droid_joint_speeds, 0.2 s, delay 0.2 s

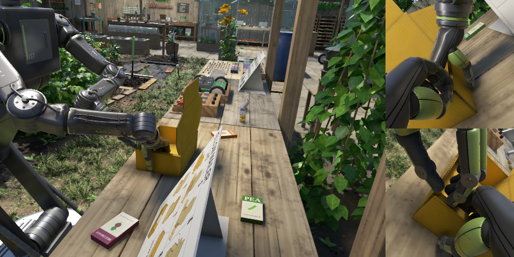R joints 53 27 -51 53 94 -73 -79, 553 -158 28, 1 9 -100, 5 99 9, 16, tips 15 31 125, 21 63 125, 4 62 125, -13 63 121, -28 65 109. L joints 54 -2 -92 87 -7 -81 88, 481 -145 75, 40 -7 -91, -90 13 -41, 2, tips 18 -63 113, 20 -85 124, 4 -76 125, -13 -77 122, -27 -79 109. Torso joints 443. Base. Camera 763 -1017 514, -8 93 -37, 99 11 5

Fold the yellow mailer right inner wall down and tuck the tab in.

[-0.02, 0.03, 0.00, 0.07, 0.00, 0.01, 0.03, 0.83, 0.000, 0.000, 0.000, 0.000, 0.000, 0.000, 0.000, 0.000, 0.000, 0.000, 0.000, 0.000, 0.000, 0.000, 0.000, -0.01, 0.01, 0.00, 0.03, -0.01, -0.03, 0.00, 0.99, 0.000, 0.000, 0.000, 0.000, -0.007, 0.000, 0.000, 0.000, 0.000, 0.000, 0.000, 0.000, 0.000, 0.000, 0.000, 0.001, 0.000, 0.000, 0.00]
